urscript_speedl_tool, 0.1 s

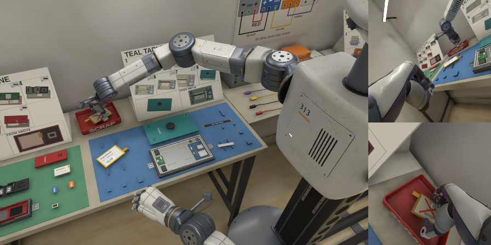R -372 753 823, 0 100 1, -71 0 70, 33, tips 16 14 110, 16 79 109, 6 45 63, -11 43 56, -22 42 51. L -127 718 402, -53 76 37, 62 65 -44, 0, tips 21 -44 80, 17 -48 125, 6 -43 74, -10 -41 66, -22 -39 60. Base. Camera 772, 0 69 72, 100 0 0

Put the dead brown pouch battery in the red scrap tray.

speedl(in_tool([-0.001, -0.003, 0.039, 0.00, 0.00, 0.00]), a=5) # right
rq_move(207) # right
set_thumb([0.000, 0.000, 0.000]) # right
set_index([0.000, 0.000, 0.000]) # right
set_middle([0.000, 0.000, 0.000]) # right
set_ring([0.000, 0.000, 0.000]) # right
set_little([0.000, 0.000, 0.000]) # right
speedl(in_tool([0.000, 0.000, 0.000, 0.00, 0.00, 0.00]), a=5) # left
rq_move(255) # left
set_thumb([0.000, 0.000, 0.000]) # left
set_index([0.000, 0.000, 0.000]) # left
set_middle([0.000, 0.000, 0.000]) # left
set_ring([0.000, 0.000, 0.000]) # left
set_little([0.000, 0.000, 0.000]) # left
set_base([0.000, 0.000, 0.00])
